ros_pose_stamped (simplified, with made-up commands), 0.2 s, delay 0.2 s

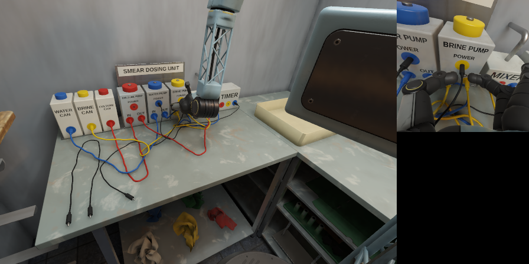R 796 -159 915, 87 -32 -36, -29 -95 14, 19, tips 0 -22 158, 30 124 157, 0 20 160, -30 124 157. Camera 119 391 1332, 59 -58 -56, -67 -74 7
pose: {position: {x: 0.7962, y: -0.1588, z: 0.9146}, orientation: {x: 0.821, y: -0.084, z: 0.547, w: 0.141}}
gripper: {position: 0.0189}
thumb: {thumb_x: 0.0000, thumb_y: -0.0220, thumb_z: 0.1577}
index: {index_x: 0.0303, index_y: 0.1243, index_z: 0.1570}
middle: {middle_x: 0.0000, middle_y: 0.0202, middle_z: 0.1597}
ring: {ring_x: -0.0303, ring_y: 0.1242, ring_z: 0.1572}

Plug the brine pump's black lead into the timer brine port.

pose: {position: {x: 0.7631, y: -0.1167, z: 0.9342}, orientation: {x: 0.823, y: -0.115, z: 0.534, w: 0.158}}
gripper: {position: 0.0186}
thumb: {thumb_x: 0.0000, thumb_y: -0.0228, thumb_z: 0.1581}
index: {index_x: 0.0303, index_y: 0.1248, index_z: 0.1565}
middle: {middle_x: 0.0000, middle_y: 0.0194, middle_z: 0.1598}
ring: {ring_x: -0.0303, ring_y: 0.1248, ring_z: 0.1566}
